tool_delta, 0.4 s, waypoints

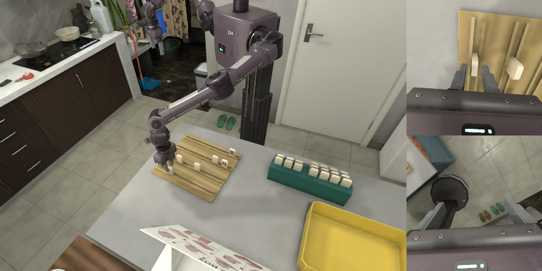R -301 554 1317, 0 100 0, -55 0 84, 110. L -225 876 709, 0 100 0, 52 0 85, 28. Base. Camera 943, -5 69 72, 100 6 0

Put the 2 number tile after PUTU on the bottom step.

R500500500500500500500 L500501516500500500472 B500500500
